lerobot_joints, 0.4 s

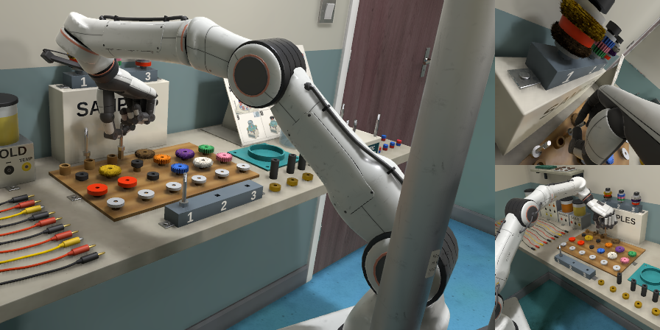R joints -29 44 52 -70 97 59, 763 229 62, 3 -6 -100, 59 -80 6, 0, tips 24 53 153, 27 77 156, 9 62 100, -14 57 89, -30 57 80. Torso joints 394. Base. Camera -360 558 463, 80 -49 -36, -49 -87 10
{"j1.pos": -29.3, "j2.pos": 44.1, "j3.pos": 52.4, "j4.pos": -70.4, "j5.pos": 97.1, "j6.pos": 59.1, "grip.pos": 0, "thumb_x.pos": 24.3, "thumb_y.pos": 52.9, "thumb_z.pos": 153.5, "index_x.pos": 26.5, "index_y.pos": 76.9, "index_z.pos": 155.8, "middle_x.pos": 9.2, "middle_y.pos": 61.8, "middle_z.pos": 99.6, "ring_x.pos": -13.9, "ring_y.pos": 56.7, "ring_z.pos": 89.2, "little_x.pos": -29.9, "little_y.pos": 56.5, "little_z.pos": 80.1, "t1.pos": 394.0, "forward.pos": 0.0, "left.pos": 0.0, "turn_left.pos": 0.0}

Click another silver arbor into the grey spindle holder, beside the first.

{"j1.pos": -29.8, "j2.pos": 35.7, "j3.pos": 60.8, "j4.pos": -70.9, "j5.pos": 98.8, "j6.pos": 60.3, "grip.pos": 0, "thumb_x.pos": 25.3, "thumb_y.pos": 58.2, "thumb_z.pos": 151.2, "index_x.pos": 27.4, "index_y.pos": 72.0, "index_z.pos": 153.3, "middle_x.pos": 9.2, "middle_y.pos": 61.9, "middle_z.pos": 92.7, "ring_x.pos": -13.8, "ring_y.pos": 57.7, "ring_z.pos": 82.4, "little_x.pos": -30.0, "little_y.pos": 58.0, "little_z.pos": 74.8, "t1.pos": 394.0, "forward.pos": 0.0, "left.pos": 0.0, "turn_left.pos": 0.0}
